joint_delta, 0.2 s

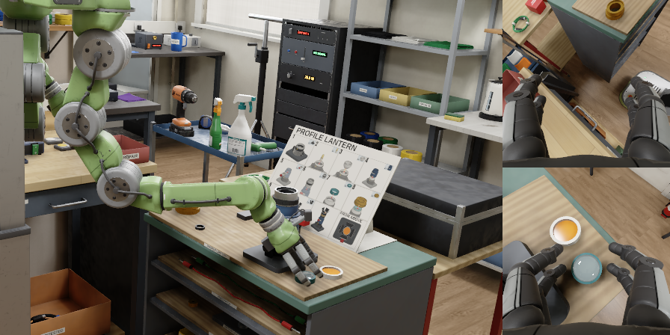R joints 41 -16 37 76 164 66 -112, 478 -530 42, 51 -40 -76, -62 -79 0, 66, tips 18 -41 147, 18 41 147, -18 41 146, -18 -41 147. L joints 62 -46 73 90 110 -154 58, 340 347 201, 52 -37 -77, -76 -62 -22, 126, tips 18 74 147, 18 -74 147, -18 -74 147, -18 74 147. Torso joints 832. Base. Camera -702 -1548 744, 66 70 -28, 74 -66 8

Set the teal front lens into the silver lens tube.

R499504493506497501501501t500500500i500500500m500500500r500500500 L500491517493500499501500 T497 B500500500
